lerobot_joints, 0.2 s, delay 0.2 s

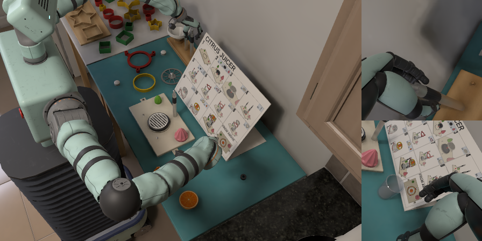R joints -12 106 -1 113 132 -40 -26, 393 -397 992, 0 1 -100, 76 65 0, 65, tips 12 0 104, 17 78 106, 4 78 105. L joints 95 44 -111 63 109 -30 28, 668 183 939, 0 0 -100, -94 34 0, 28, tips 13 -19 104, 18 -60 106, 3 -60 105. Torso joints 282. Base. Camera 33 -878 1999, 28 52 -81, 88 -48 -1
{"right_j1.pos": -12.5, "right_j2.pos": 106.0, "right_j3.pos": -0.5, "right_j4.pos": 112.6, "right_j5.pos": 131.9, "right_j6.pos": -40.1, "right_j7.pos": -25.6, "right_grip.pos": 81, "right_thumb_x.pos": 12.5, "right_thumb_y.pos": 0.1, "right_thumb_z.pos": 104.2, "right_index_x.pos": 17.3, "right_index_y.pos": 78.0, "right_index_z.pos": 105.5, "right_middle_x.pos": 3.7, "right_middle_y.pos": 78.2, "right_middle_z.pos": 105.1, "left_j1.pos": 94.8, "left_j2.pos": 43.9, "left_j3.pos": -111.0, "left_j4.pos": 63.0, "left_j5.pos": 109.3, "left_j6.pos": -30.0, "left_j7.pos": 28.2, "left_grip.pos": 35, "left_thumb_x.pos": 12.8, "left_thumb_y.pos": -18.9, "left_thumb_z.pos": 104.5, "left_index_x.pos": 17.7, "left_index_y.pos": -59.5, "left_index_z.pos": 105.5, "left_middle_x.pos": 3.1, "left_middle_y.pos": -59.7, "left_middle_z.pos": 105.2, "t1.pos": 282.0, "forward.pos": 0.0, "left.pos": 0.0, "turn_left.pos": 0.0}

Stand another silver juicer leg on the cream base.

{"right_j1.pos": -12.4, "right_j2.pos": 106.0, "right_j3.pos": -0.6, "right_j4.pos": 112.6, "right_j5.pos": 131.9, "right_j6.pos": -40.1, "right_j7.pos": -25.6, "right_grip.pos": 81, "right_thumb_x.pos": 12.6, "right_thumb_y.pos": -0.2, "right_thumb_z.pos": 104.1, "right_index_x.pos": 17.3, "right_index_y.pos": 78.0, "right_index_z.pos": 105.6, "right_middle_x.pos": 3.9, "right_middle_y.pos": 78.9, "right_middle_z.pos": 105.8, "left_j1.pos": 94.6, "left_j2.pos": 43.7, "left_j3.pos": -111.1, "left_j4.pos": 62.9, "left_j5.pos": 108.9, "left_j6.pos": -29.7, "left_j7.pos": 28.3, "left_grip.pos": 25, "left_thumb_x.pos": 12.8, "left_thumb_y.pos": -24.4, "left_thumb_z.pos": 104.5, "left_index_x.pos": 17.7, "left_index_y.pos": -54.5, "left_index_z.pos": 105.5, "left_middle_x.pos": 3.1, "left_middle_y.pos": -54.2, "left_middle_z.pos": 105.2, "t1.pos": 282.1, "forward.pos": 0.0, "left.pos": 0.0, "turn_left.pos": 0.0}
